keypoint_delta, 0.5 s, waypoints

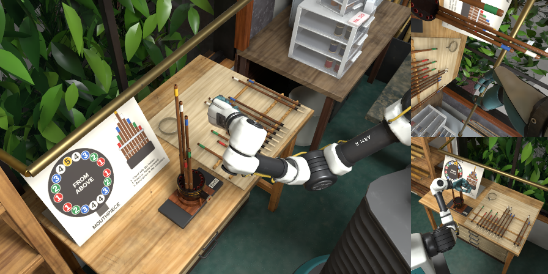R 71 800 789, 35 38 86, -94 16 31, 13, tips 15 33 124, 24 61 125, 6 61 126, -10 40 66, -21 39 59. Base. Camera 1136, 0 76 65, 100 0 0

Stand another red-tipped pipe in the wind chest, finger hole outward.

R475582602475553483479573456t500500500i500500500m500500500r500500500l501500499 B500500500
